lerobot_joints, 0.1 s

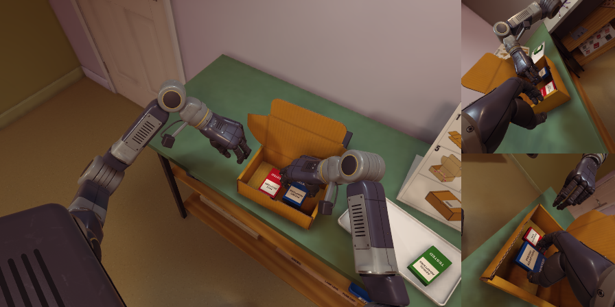R joints 18 76 -60 63 90 -82 -58, 571 -17 871, 14 1 -99, -8 100 0, 48, tips 15 15 124, 23 78 125, 6 78 125, -10 43 56, -22 41 51. L joints 45 66 -48 87 90 -89 -49, 524 168 926, 20 -14 -97, -19 97 -17, 24, tips 15 -27 125, 24 -66 125, 6 -66 125, -10 -40 66, -21 -39 60. Torso joints 441. Base. Camera 140 -143 1598, 46 39 -80, 61 -79 -3
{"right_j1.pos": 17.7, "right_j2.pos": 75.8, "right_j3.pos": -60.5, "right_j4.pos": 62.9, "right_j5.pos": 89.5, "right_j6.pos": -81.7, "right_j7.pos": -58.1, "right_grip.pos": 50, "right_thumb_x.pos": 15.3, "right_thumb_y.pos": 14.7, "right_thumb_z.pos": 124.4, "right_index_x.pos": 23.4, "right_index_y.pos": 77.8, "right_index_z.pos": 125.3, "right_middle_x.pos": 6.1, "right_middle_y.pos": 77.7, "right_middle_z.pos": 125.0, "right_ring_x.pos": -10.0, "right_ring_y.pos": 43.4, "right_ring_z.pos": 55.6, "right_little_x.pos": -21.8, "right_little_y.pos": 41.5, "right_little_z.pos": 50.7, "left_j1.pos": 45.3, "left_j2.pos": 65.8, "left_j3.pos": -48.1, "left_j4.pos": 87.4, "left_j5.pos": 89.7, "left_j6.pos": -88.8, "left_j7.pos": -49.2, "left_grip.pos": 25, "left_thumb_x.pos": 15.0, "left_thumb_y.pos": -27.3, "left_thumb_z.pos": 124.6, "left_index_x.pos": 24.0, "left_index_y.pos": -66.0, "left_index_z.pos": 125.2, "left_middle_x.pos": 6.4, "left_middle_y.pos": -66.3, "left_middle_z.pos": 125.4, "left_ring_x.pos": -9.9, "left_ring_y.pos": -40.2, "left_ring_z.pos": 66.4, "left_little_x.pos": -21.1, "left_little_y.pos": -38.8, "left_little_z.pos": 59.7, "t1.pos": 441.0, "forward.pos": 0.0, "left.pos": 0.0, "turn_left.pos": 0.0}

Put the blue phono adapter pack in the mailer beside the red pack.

{"right_j1.pos": 18.0, "right_j2.pos": 73.7, "right_j3.pos": -61.0, "right_j4.pos": 63.3, "right_j5.pos": 88.3, "right_j6.pos": -80.4, "right_j7.pos": -59.1, "right_grip.pos": 34, "right_thumb_x.pos": 15.4, "right_thumb_y.pos": 26.8, "right_thumb_z.pos": 122.5, "right_index_x.pos": 22.8, "right_index_y.pos": 71.6, "right_index_z.pos": 124.6, "right_middle_x.pos": 6.1, "right_middle_y.pos": 71.6, "right_middle_z.pos": 123.9, "right_ring_x.pos": -10.1, "right_ring_y.pos": 43.7, "right_ring_z.pos": 55.4, "right_little_x.pos": -21.1, "right_little_y.pos": 41.0, "right_little_z.pos": 51.1, "left_j1.pos": 45.4, "left_j2.pos": 65.7, "left_j3.pos": -48.1, "left_j4.pos": 87.4, "left_j5.pos": 89.7, "left_j6.pos": -88.8, "left_j7.pos": -49.2, "left_grip.pos": 25, "left_thumb_x.pos": 15.4, "left_thumb_y.pos": -27.0, "left_thumb_z.pos": 124.8, "left_index_x.pos": 24.2, "left_index_y.pos": -66.1, "left_index_z.pos": 125.3, "left_middle_x.pos": 6.3, "left_middle_y.pos": -66.0, "left_middle_z.pos": 125.7, "left_ring_x.pos": -10.0, "left_ring_y.pos": -40.7, "left_ring_z.pos": 65.8, "left_little_x.pos": -21.1, "left_little_y.pos": -38.9, "left_little_z.pos": 59.4, "t1.pos": 441.0, "forward.pos": 0.0, "left.pos": 0.0, "turn_left.pos": 0.0}
